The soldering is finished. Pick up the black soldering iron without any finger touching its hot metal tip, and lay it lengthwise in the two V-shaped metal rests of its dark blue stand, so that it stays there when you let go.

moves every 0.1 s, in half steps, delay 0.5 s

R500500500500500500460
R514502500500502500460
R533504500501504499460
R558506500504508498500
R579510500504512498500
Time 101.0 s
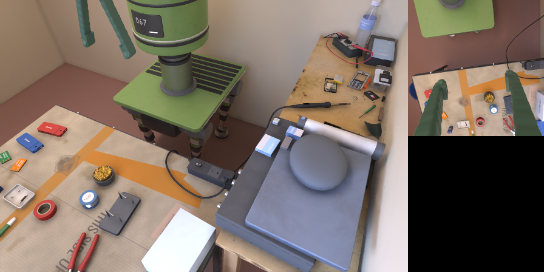C547 R424607445500600500588500453140e441452508

R595512499504514496460
R603514501505516494460
R606514501507520493460
R609514498505522491460
R610516499505522491460
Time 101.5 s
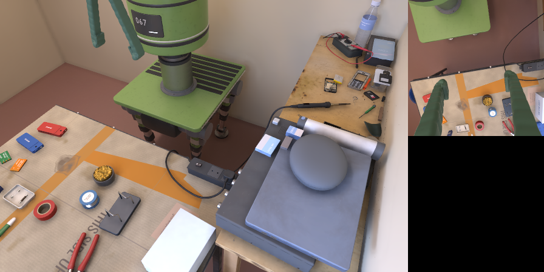C547 R435608445500600502585501447129e446453506

R609516501507522490467
R609516501505524489500
R609516498505524489500
R609518498505526489500
R609520498505526489500
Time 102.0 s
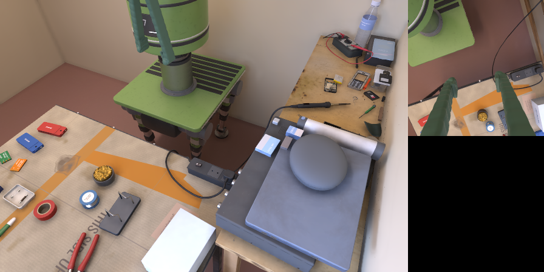C547 R464612445504600507574502433084e457455501

R608520500505526489500
R609518501504526487500
R609520498504526487500
R607522497504528487500
R607524497502526486500
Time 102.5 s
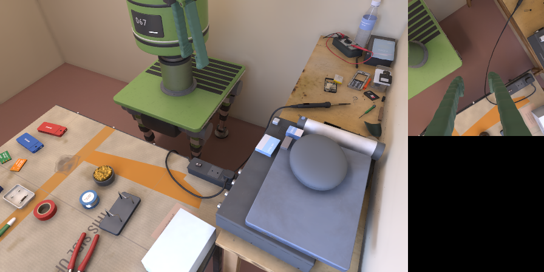C547 R494617445513599511557501418060e468460495

R609524498502526486500
R607524497501526487500
R607528497501524487500
R606530495501522487500
R605532497500522489500
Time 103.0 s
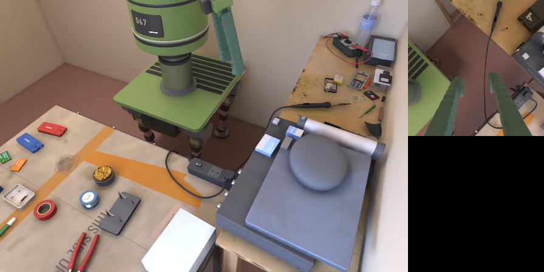C547 R524623445524597510535501406060e480466490

R605534497500522489500
R603538495500520489500
R599544494498518490500
R597550496500516492500
R585552497498510493500
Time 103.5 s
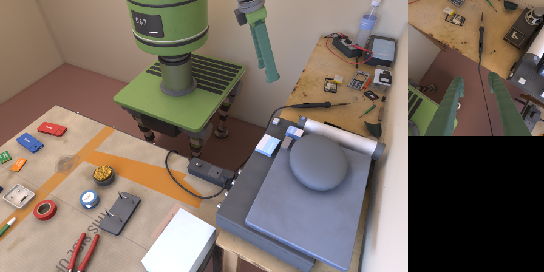C547 R553631444534594506514501401060e495475487

R568552495
R548544496
R531534496
R516520498
hold
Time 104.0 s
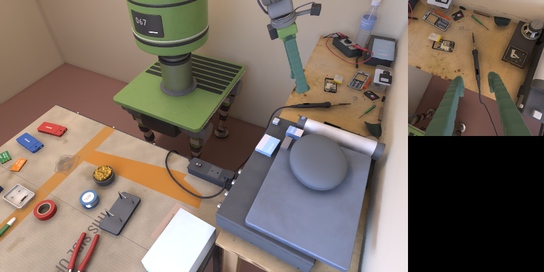C547 R579644444539592501500501400060e510489485

hold
R500500497
R500500497500500500480
R504510498
R511526497
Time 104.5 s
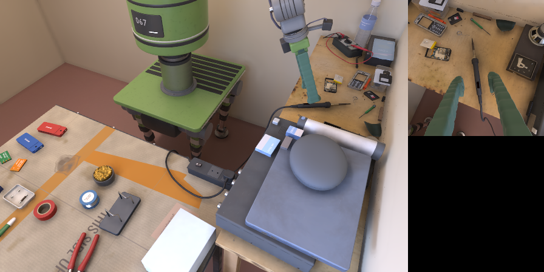C547 R586652444540591500500500400060e516496484

R517540497
R518544498
R517540499
R516532501
R513520498
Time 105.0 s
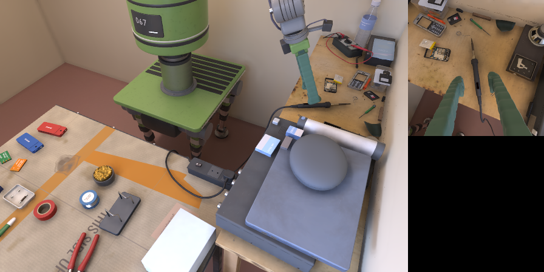C547 R587654444540591500500500400060e517499483

R506512500
R504506498
hold
hold
hold
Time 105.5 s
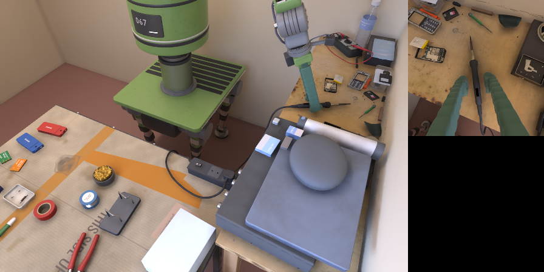C547 R591664443540592500500500400040e521508482

R500500500500500500460
hold
hold
hold
hold
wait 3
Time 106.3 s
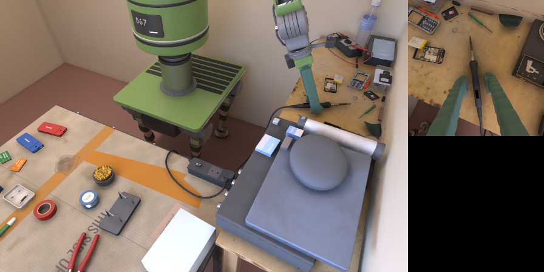C547 R592665443541591500500500400040e521509482

hold
hold
hold
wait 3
R500498500
R500492500
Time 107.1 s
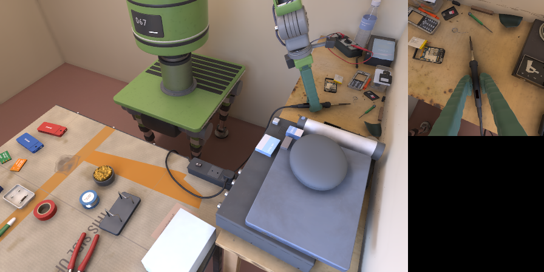C547 R592665443541591500500500400016e521509482

R500482500
R497462500
R496446499
R491440497
R490444496
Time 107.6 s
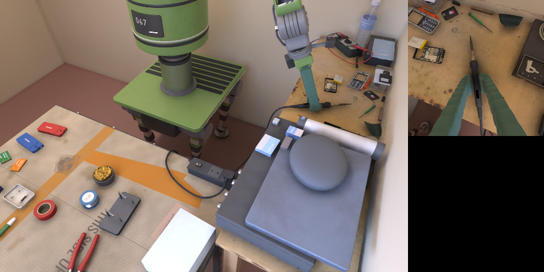C547 R592665443541591500500500400015e521508482

R491458497
R494472497
R497488497
hold
hold
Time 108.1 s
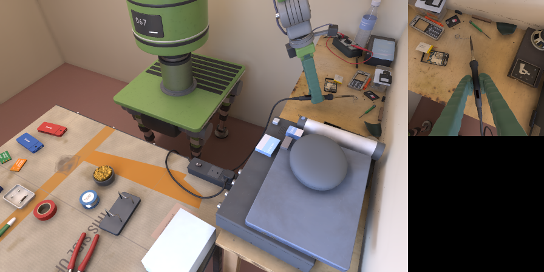C547 R591652443541591499499500400015e517498485

hold
R480492506501504499500
R461482513503508500500
R437474515506514500500
R421474514507520501500
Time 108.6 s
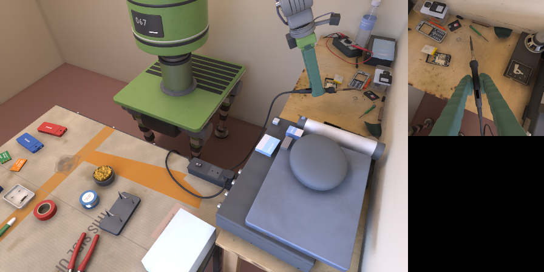C547 R590647442541591500500500400015e516495485

R405476507508524500500
R395476498510528498500
R394480488511530500500
R395486481511532500500
R397492475511534497500
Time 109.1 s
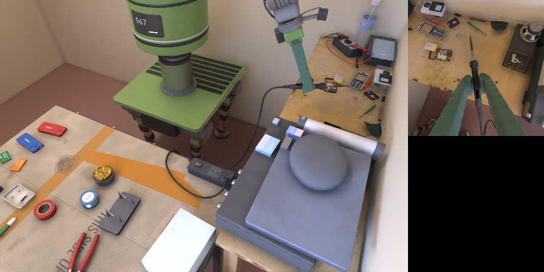C547 R577643445542591498489503401015e509486486

R397494469511534497500
R401496462510534495500
R405500460510536495500
R410502459510536495500
R414502457508534494500
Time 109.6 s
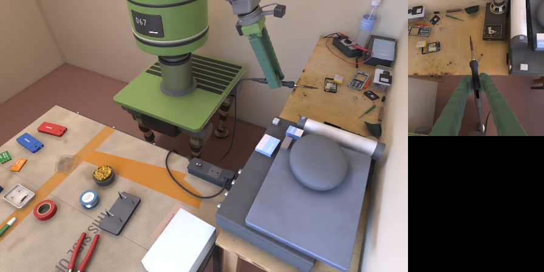C547 R549638441544590494461513409015e492477483

R415504453507536496500
R416506452507536493500
R418508453507536493500
R419508449505536491500
R421508447504536493500
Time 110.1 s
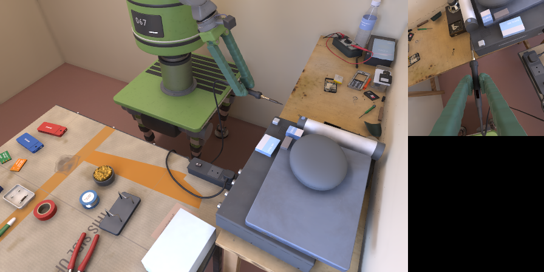C547 R523637430546588487435524428015e474476477

R421510447503536491500
R420512444503536491500
R422514443503536491500
R422516440501536490500
R420516439501536490500
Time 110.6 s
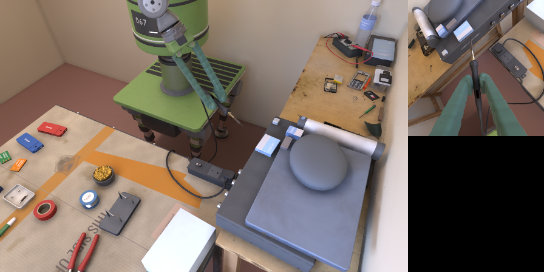C547 R501639417548585477417534455015e459479472

R417518436501536490500
R417522436498536490500
R417524433497536492500
R417526430497536492500
R420528430497532492500
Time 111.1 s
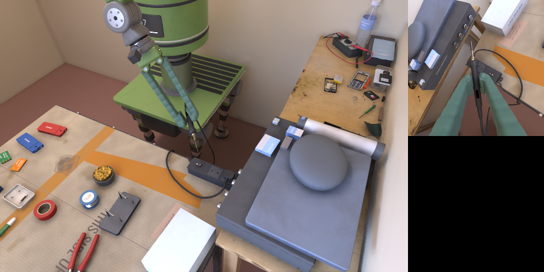C547 R479643401546581463411544486015e444487466

R422532432497530492500
R423536430497530494500
R426540430497526494500
R429544430496520496500
R433550434496512499500
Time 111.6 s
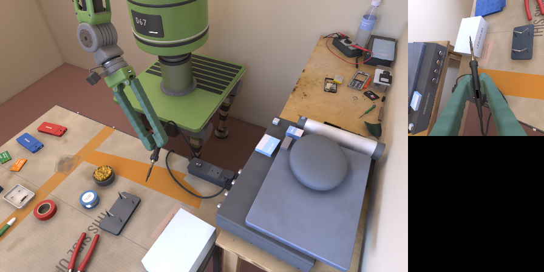C547 R456651383540576449416553513015e432499461

R444550442
R457546452
R471536467499502501500
R484526479
R494514489
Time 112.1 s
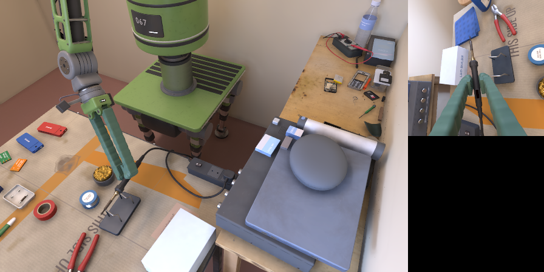C547 R436663364533573441423558528015e422517457

hold
hold
R500498500
hold
R500500500
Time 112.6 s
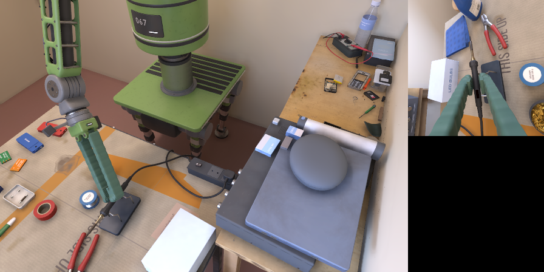C547 R429672356533573440423558528015e419530455

R499512501
R497526503500502500500
R497534503
R500534503
R500526500
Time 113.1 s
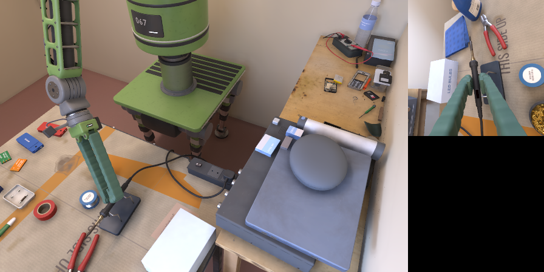C547 R429672356532573440423557528015e419529455

R500520500
R500514500
R500508500
hold
hold
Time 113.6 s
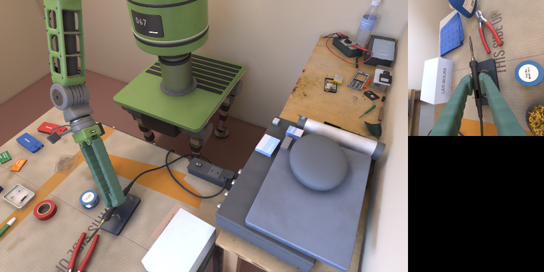C547 R428679357532573440423558529015e419536454

hold
hold
hold
hold
hold
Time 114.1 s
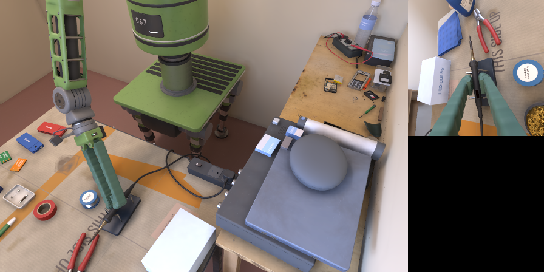C547 R428681357532573439423558529015e419538454

hold
hold
R500504500503500500513
R500502500
R500502500500500500500
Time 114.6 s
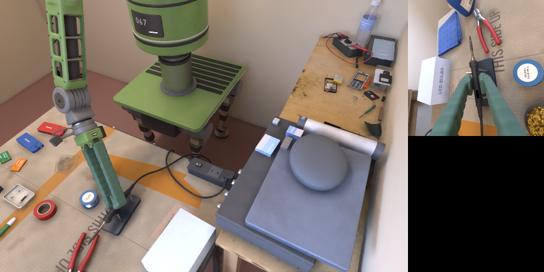C547 R428681357532573439423558529015e419538454

R500500500
hold
hold
hold
hold
hold
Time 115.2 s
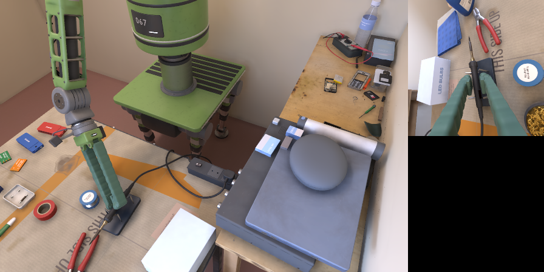C547 R428681357532573440423557529026e419538454

hold
hold
R499496501500500500517
R495490506
R488478513
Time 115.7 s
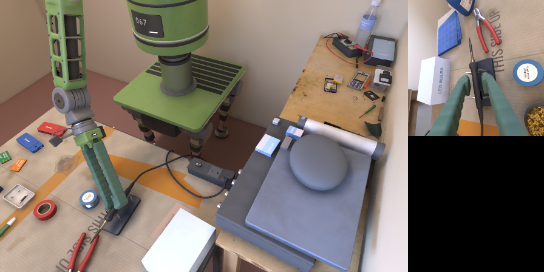C547 R428681357532573440423557529028e419538454

R481464520
R471448528
R464436535
R464432538
R467436535
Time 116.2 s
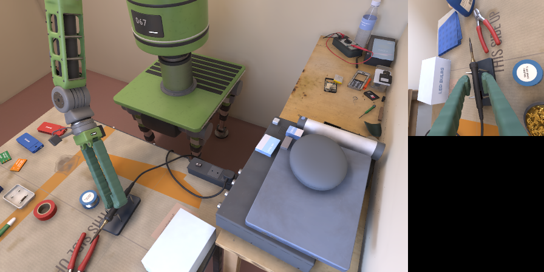C547 R428680358532573440423557529028e418535454

R474450528
R481464520
R490482510
R497494503
hold
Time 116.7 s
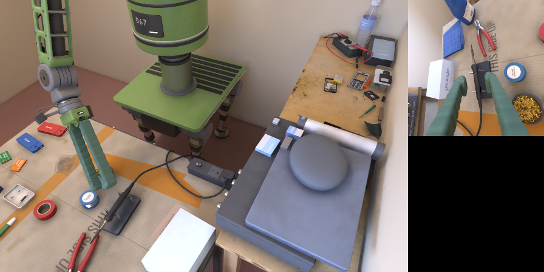C547 R419664366531573439423557529045e412518460

hold
hold
hold
hold
hold
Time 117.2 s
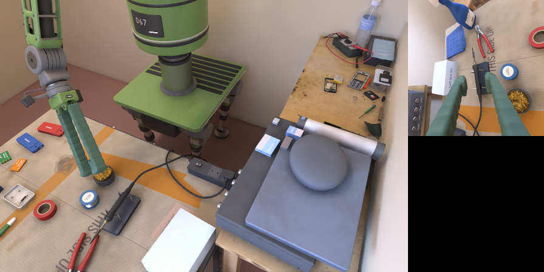C547 R416657370532573439423557529045e410513463

hold
hold
hold
hold
hold
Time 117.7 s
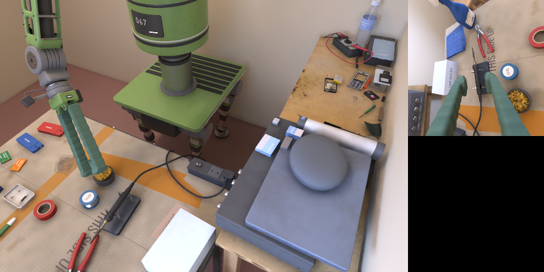C547 R416657370532573440423557529045e410513463

hold
hold
hold
hold
